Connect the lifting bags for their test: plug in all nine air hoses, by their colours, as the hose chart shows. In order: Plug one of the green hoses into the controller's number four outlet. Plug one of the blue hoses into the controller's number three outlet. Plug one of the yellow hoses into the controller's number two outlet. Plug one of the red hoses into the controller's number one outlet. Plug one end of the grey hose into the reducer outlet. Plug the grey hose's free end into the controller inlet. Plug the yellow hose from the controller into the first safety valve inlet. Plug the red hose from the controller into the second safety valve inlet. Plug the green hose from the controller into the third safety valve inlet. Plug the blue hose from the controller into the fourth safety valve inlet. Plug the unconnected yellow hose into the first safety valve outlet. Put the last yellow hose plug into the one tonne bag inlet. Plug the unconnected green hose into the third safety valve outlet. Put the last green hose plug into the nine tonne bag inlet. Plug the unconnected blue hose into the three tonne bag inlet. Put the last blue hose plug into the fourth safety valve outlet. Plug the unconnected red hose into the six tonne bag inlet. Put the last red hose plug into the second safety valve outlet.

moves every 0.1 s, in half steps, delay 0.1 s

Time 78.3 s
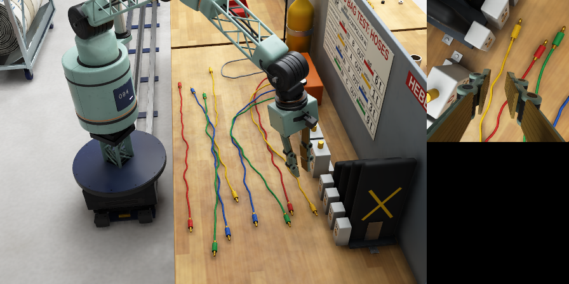C541 R553752505517598494411512456029e460637593

R526510413498520492500
R522508427496520493500
R519506446496520493500
R516504462496518493500
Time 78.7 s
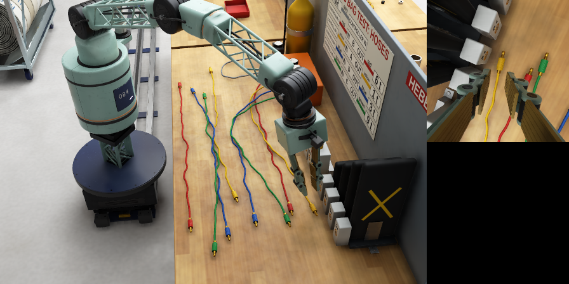C541 R556753491518598492406515469029e461653585

R511502476496516495500
R507500489497510497500
R503500497
hold
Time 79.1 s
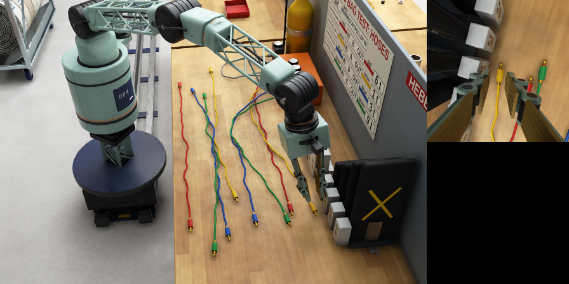C541 R558753487520597489404517478029e462660582

hold
R499518504502498501494
R498538507507496502500
R499550504507496502500
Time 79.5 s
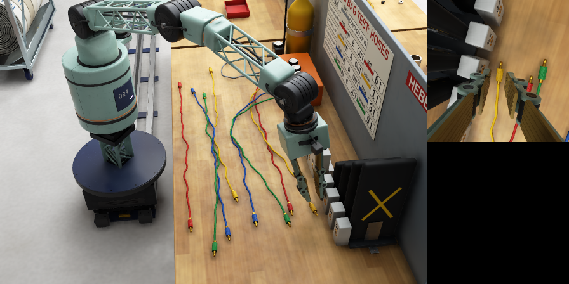C541 R558756487519598490404517477023e462660583

R499544504506498500500
R503538503
R502532501
R502522501
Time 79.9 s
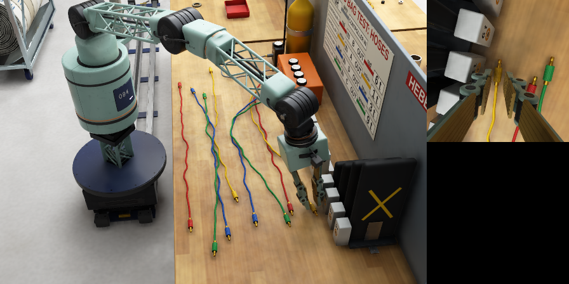C541 R558765488519598494404517476023e463668580

R500512500498500501500
R496506499497500503500
R491500497496500507500
R490500495495500510500
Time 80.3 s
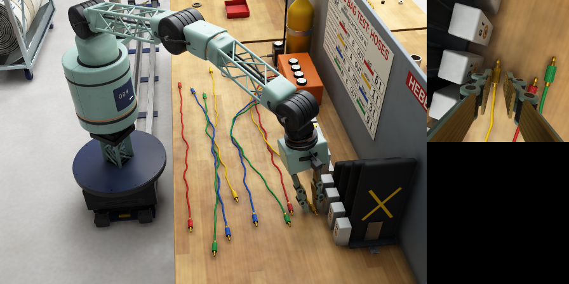C541 R557767488517598493404515476023e464669580

R489502497493500511500
R489502499493500511500
R489500499495502510500
R493502498496502507500
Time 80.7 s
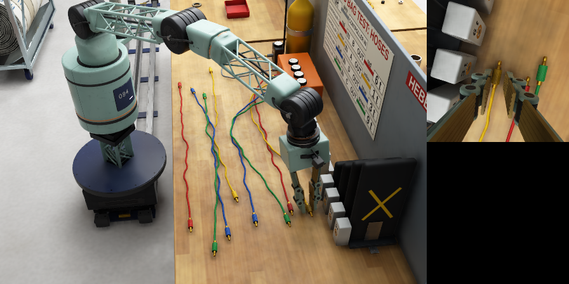C541 R555767487511599489403508476023e466669582

hold
hold
R500502500500500500478
hold
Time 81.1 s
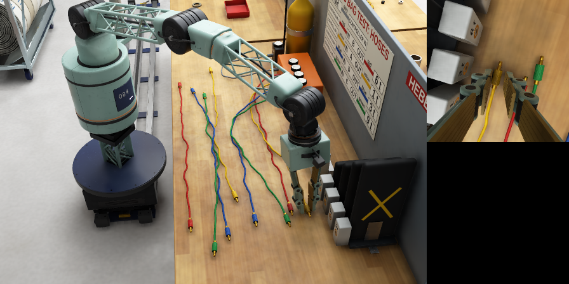C541 R554768487508599487403505476023e467670583

hold
hold
hold
hold
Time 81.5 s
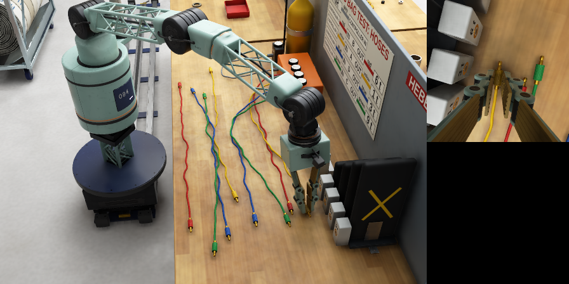C541 R554768487508599488403505476013e467670583

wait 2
R496480501500496500500
R488458502500492500500
R474440512500486500500
R468442524501480502500
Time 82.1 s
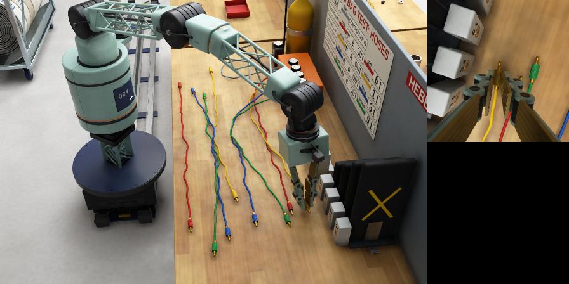C541 R552762487509599487404505472013e465665583

R460450539501478502500
R456468553501478502500
R450482563501478502500
R446488575503478503500
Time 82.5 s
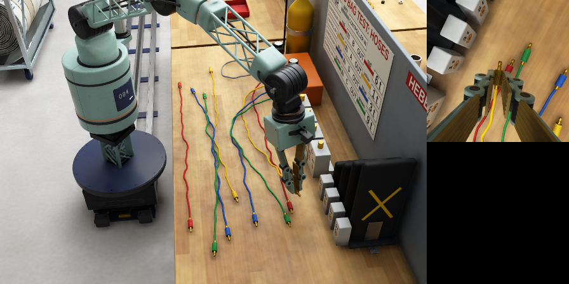C541 R544754497511599487410505456013e458640589

R440494585504476505500
R438500590504472505500
R436500591504472505500
R438500590504474505500
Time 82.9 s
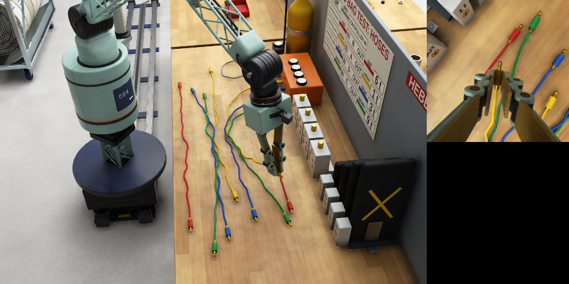C541 R531753515513598488421503439013e449616600

R442500591506474505500
R449500595506472505500
R461502598504472505500
R480502604504474505500
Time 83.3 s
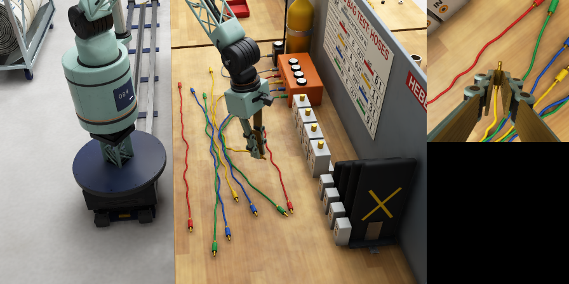C541 R519753536515598490435502424013e441600610

R499502607504474505500
R518502605504472505500
R528502604504472505500
R535502602503474503500
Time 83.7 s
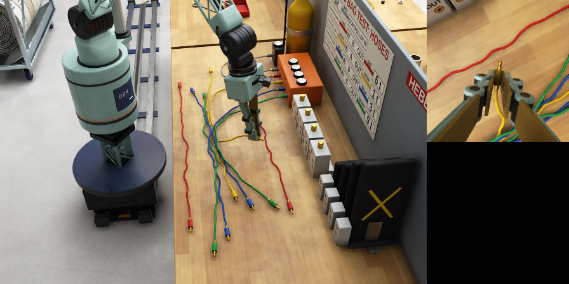C541 R520753559515599493452501412013e441591622

R537502602502474501500
R538504603504472501500
R540502603504472501500
R544504597502472501500
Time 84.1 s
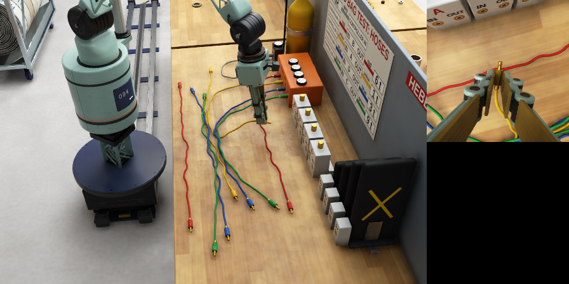C541 R528754581514599495471500404013e446588633

R553510591502472501500
R558518568502474501500
R560522545502474499500
R551522522503474497500
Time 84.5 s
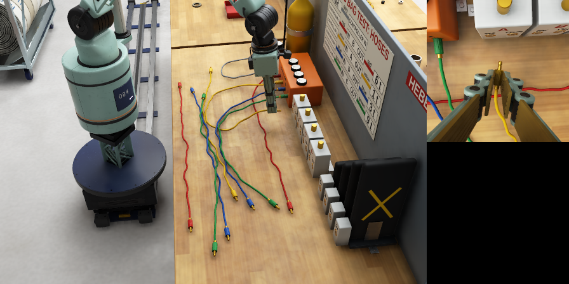C541 R539756599513599498491499400013e454590642

R538518507503476497500
R523510501501482498500
R513506500499488498500
R504502499
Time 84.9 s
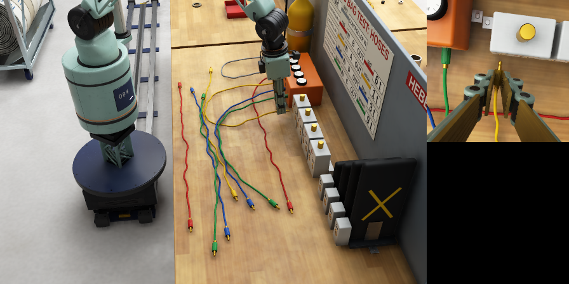C541 R547760601513599501507500400013e460595641

hold
hold
hold
R509500501
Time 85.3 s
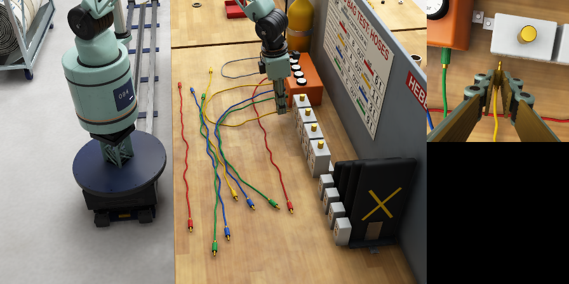C541 R547760600514599501508500400013e460595641

R517500501
R521500502
R520500502
R520500502
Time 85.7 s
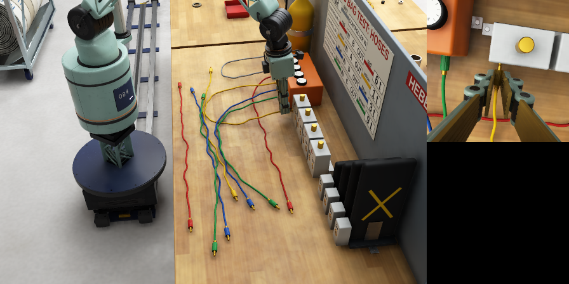C541 R550760601513599501508499400013e462597642

R520502502
hold
R509504501
hold
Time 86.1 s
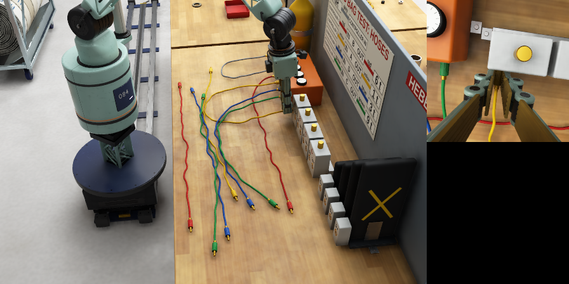C541 R552760601513599501508500400013e463598642

hold
R507502502501500498510
hold
hold
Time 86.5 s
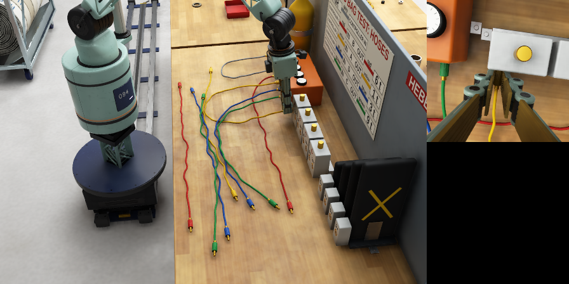C541 R553760601514599501508500400018e463598642

hold
R495502497
R487504498
R485504498
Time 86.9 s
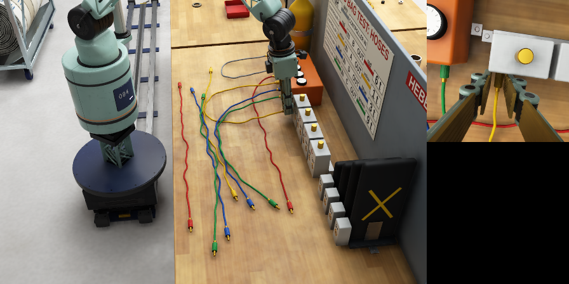C541 R553760601514599501508500400024e463598642

R491500499
hold
hold
R500502500501500502477
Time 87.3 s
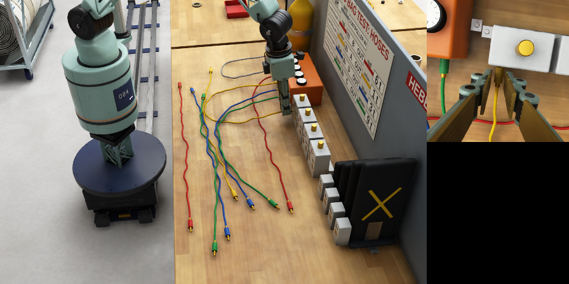C541 R551760601514599501508500400024e462597641

hold
R500500500
hold
hold
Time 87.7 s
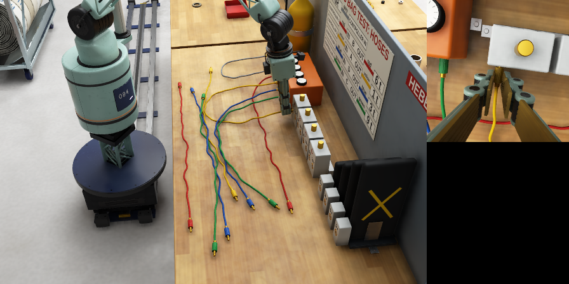C541 R551761600513599501508500400014e462598641

hold
R502498501
R509498501
R518498503
R524500503
R526500503
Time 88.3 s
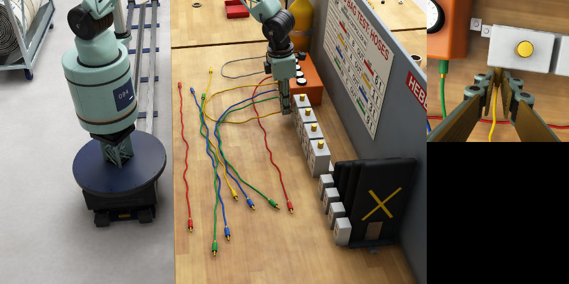C541 R551761601512599501508500400013e463599641

hold
R513500502
R504500501
R500500500
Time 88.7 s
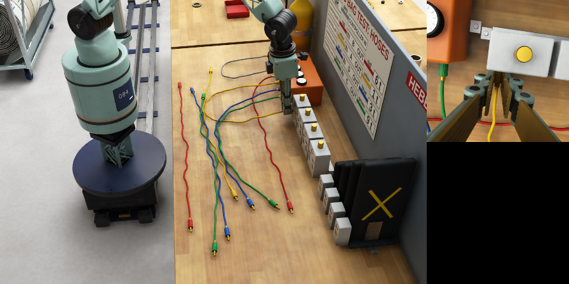C541 R552761601512599501508500400013e464599641

R498500501
R499498502
R499498502500498500500
hold
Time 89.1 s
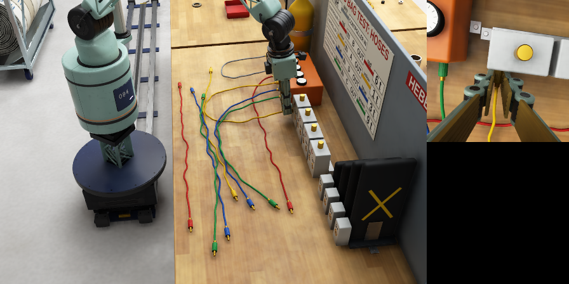C541 R552761601513599501508500400013e463598641

hold
R499498502502498499515
hold
hold
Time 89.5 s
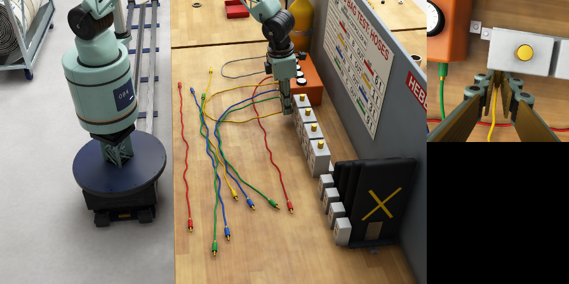C541 R552761601514599501508500400013e463598641

hold
hold
hold
R496490499
R487472498
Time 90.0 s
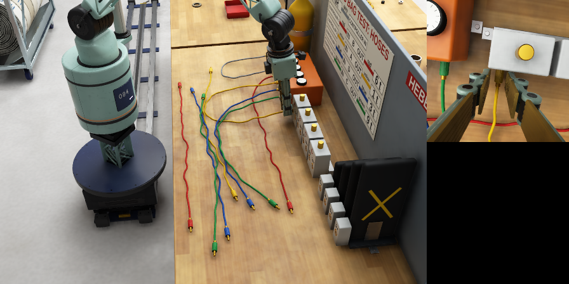C541 R552761601514599501509500400029e463598641

R480454483500508500500
R476446461500518500500
R478456436500528500500
R484476413501534502500
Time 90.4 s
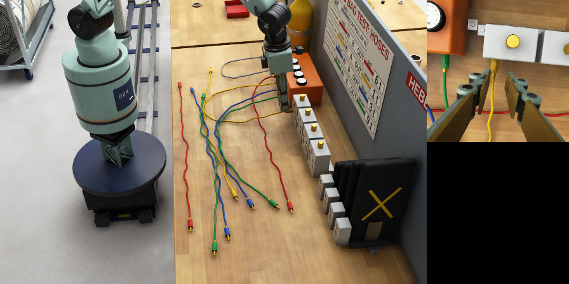C541 R548752597514599500502500400029e457593641

R494496397501536502500
R496504397501536502500
R498506398498538501500
R500508396496538499500
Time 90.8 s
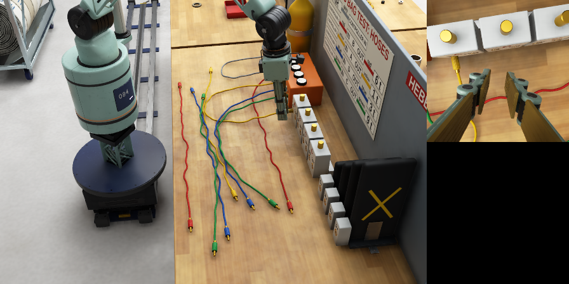C541 R545749576513599498476501403029e455596632

R498510396496536499500
R498508396496536499500
R498508396496538499500
R500508396496538499500
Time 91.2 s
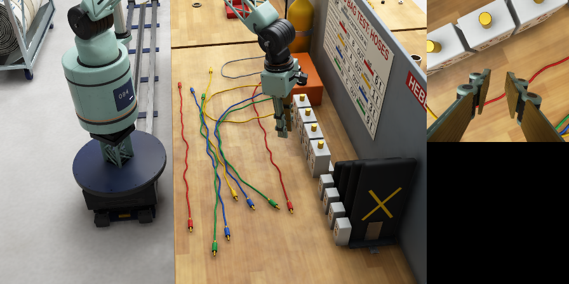C541 R545750551511599494447501415029e456607618

R498510396496536499500
R498510396496536499500
R498508396496538499500
R500508398496538499500
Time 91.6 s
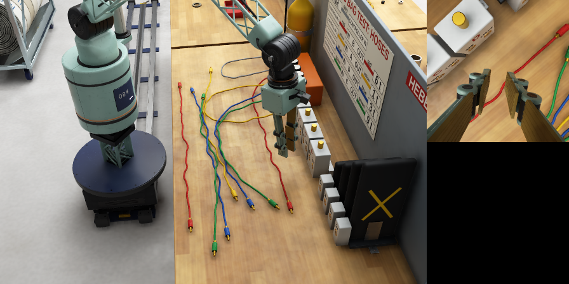C541 R544752531509599491428500431029e457615609

R498508398496536499500
R498510396496536499500
R499510400496536499500
R499510408496536499500
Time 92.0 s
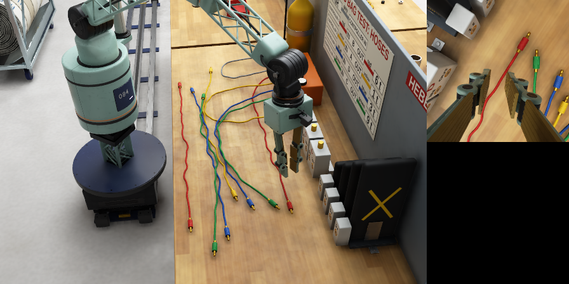C541 R543753509505599489411500454029e459631597

R500508425495536497500
R501506443495534497500
R501504462496528499500
R502504479496518501500
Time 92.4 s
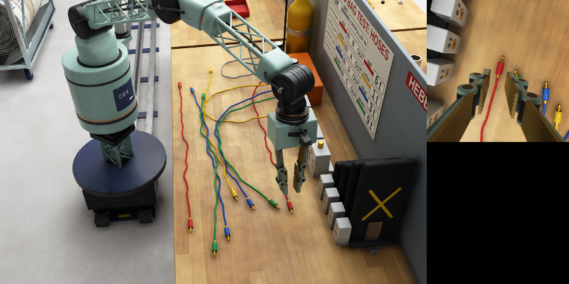C541 R542754492503599488402500480029e461648587

R503504489496508501500
hold
hold
hold
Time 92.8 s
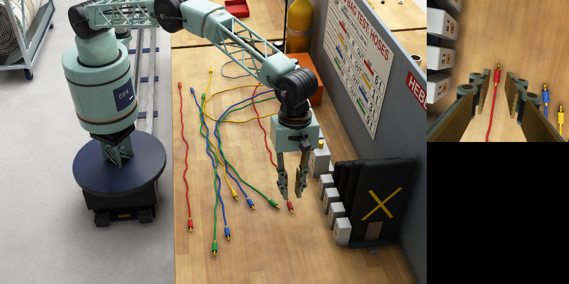C541 R542754489501599487401500488029e462653586

hold
R500518506
R500536513
R499546511
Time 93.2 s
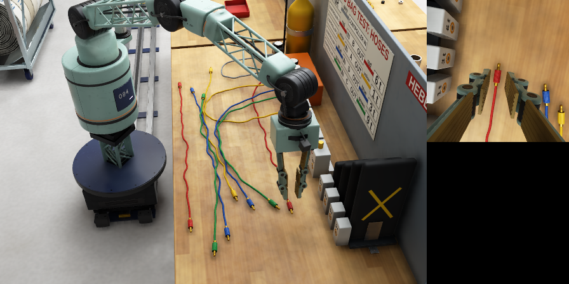C541 R542756490501599486401499488029e462652586

R498540507
R499536504
R501530502
R500522500
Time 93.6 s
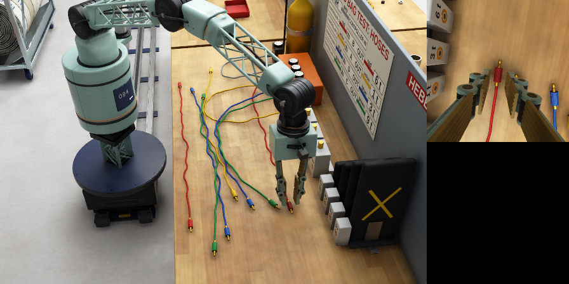C541 R542765491501599486401499488029e463653586

R499512498
R500504500
hold
hold
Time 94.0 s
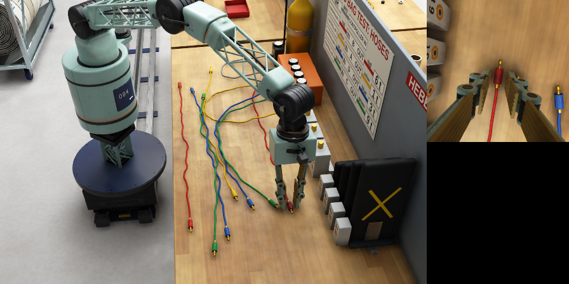C541 R542768491501599486401499488029e463654586

R500500500499500498472
hold
hold
hold
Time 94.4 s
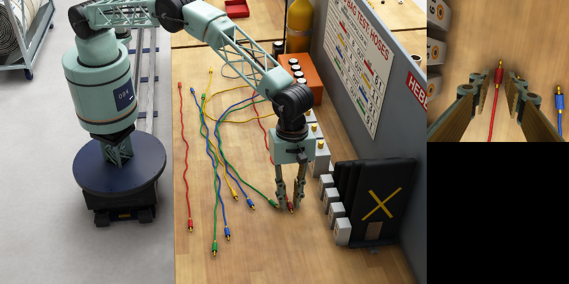C541 R542768491502599486401500488026e463653586

hold
hold
hold
hold
R500480500501498502500
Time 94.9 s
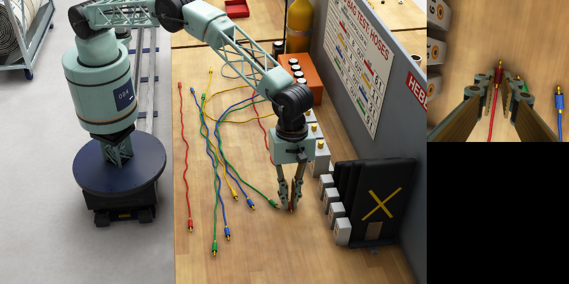C541 R542768491502599486401500488013e463653586

R499456502501492502500
R489436518500482500500
R475434535500474500500
R460448554500468500500
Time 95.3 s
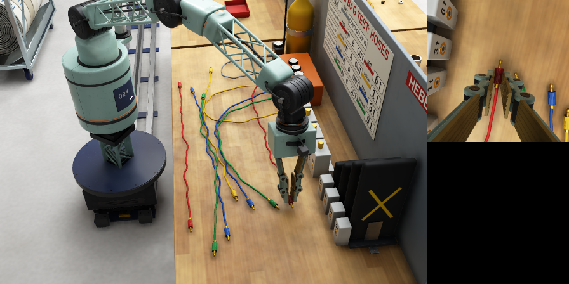C541 R541761493502599486402500481013e461646588

R451470567502468501500
R446488577504466501500
R442494583505464503500
R442500583505464503500
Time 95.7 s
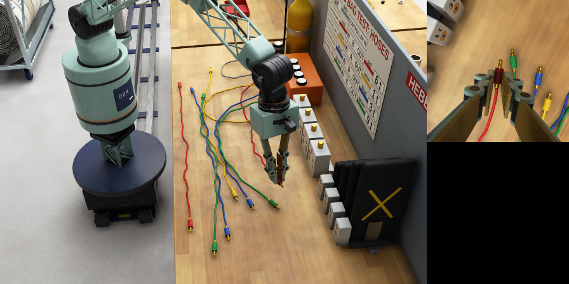C541 R532753507507599485410500457013e452621598

R445502586506464505500
R456500589506466505500
R470500595506466505500
R490502597506464505500
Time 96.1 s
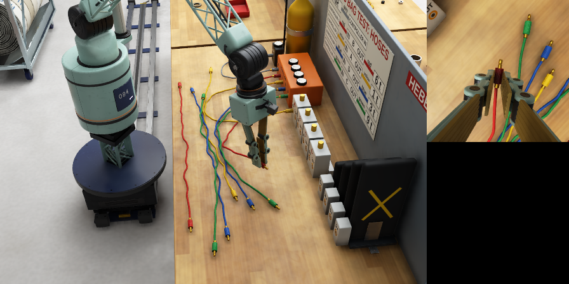C541 R520753526511599487425500434013e444604608

R509502598505464503500
R526502599505464503500
R537500595503464503500
R545504593502462501500
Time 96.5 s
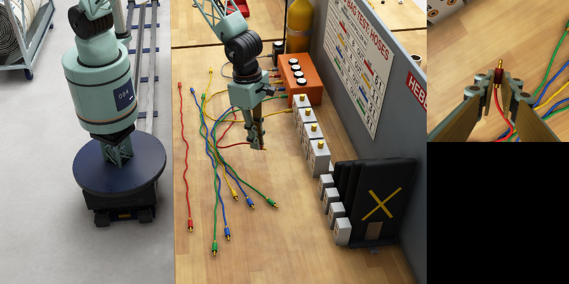C541 R521753547512599491446499416013e444596618

R546502590504464501500
R550506587504464499500
R557510583504464499500
R562516567504464499500
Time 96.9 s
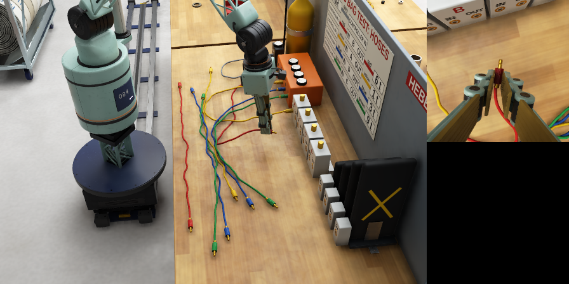C541 R531754567513599494471498404013e449594627

R563522543504464499500
R555522523504466499500
R543520510503472497500
R526510503501482496500
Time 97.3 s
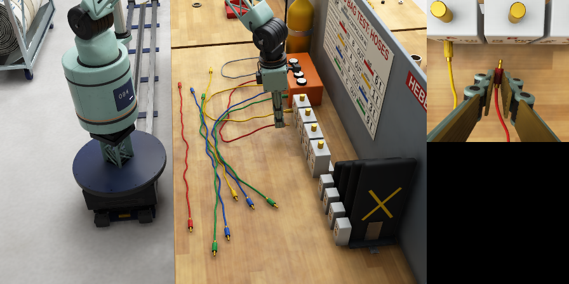C541 R544758578512599499498499400013e458600630

R514506498501488498500
hold
R503502497
R500500500499500498500
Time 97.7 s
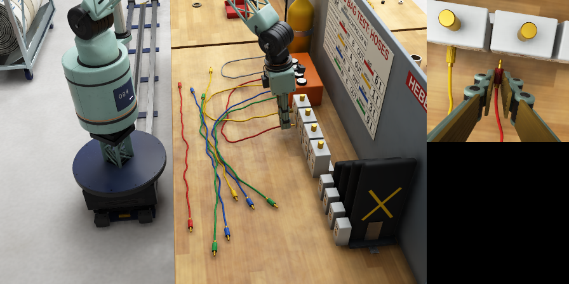C541 R548760578513599502508501400013e460603629

R500500500
hold
hold
R509500501
